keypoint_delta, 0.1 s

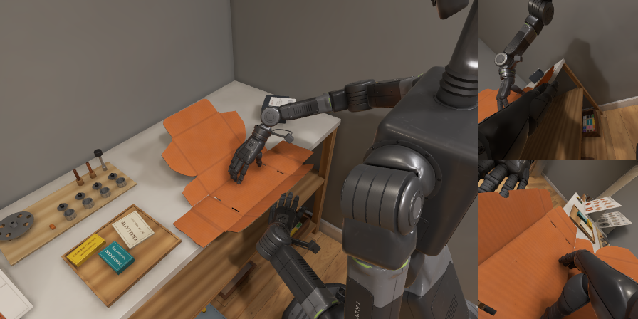R -1 802 877, -11 99 6, -68 -3 -73, 96, tips 15 -15 122, 21 106 124, 3 106 125, -13 107 122, -28 104 102. L 119 837 649, 11 93 36, -26 38 -89, 29, tips 56 -104 74, 27 -143 97, 5 -153 102, -17 -146 97, -39 -120 89. Base. Camera 1639, -3 64 76, 100 5 0

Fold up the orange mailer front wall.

R503516501497500494505499500t501512503i501500500m500502501r500500500l500500500 L477472524497504486499505496t500500500i500500500r500500500l499497495 B500500500
